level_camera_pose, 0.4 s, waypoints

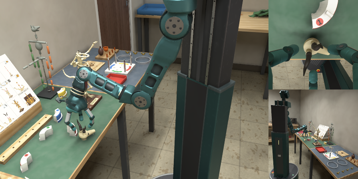R -275 723 957, 4 100 4, 74 -5 67, 63, tips 0 -40 153, 35 20 152, -35 20 153. Base. Camera 1592, -2 50 87, 100 4 0
R431681489504600504574495567063t500500500i500500500m500500500 B500500500

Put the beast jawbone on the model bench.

R429666494505600504574494567040t500514500i490494500m511494500
